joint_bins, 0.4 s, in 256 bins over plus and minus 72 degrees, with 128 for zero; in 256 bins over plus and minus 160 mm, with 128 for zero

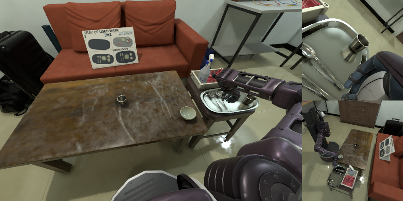R joints 99 88 -119 89 55 -82 113, 345 -594 87, 0 0 -100, -23 -97 0, 8, tips 12 30 104, 17 50 105, 3 50 105, -10 50 102, -23 52 92. Torso joints 300. Base. Head -24 49. Camera 121 -35 569, 60 -27 -75, -41 -91 0

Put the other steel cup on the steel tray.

127 123 129 127 129 129 128 26 128 128 128 128 128 128 128 128 128 128 128 128 128 128 128 128 128 128 128 128 128
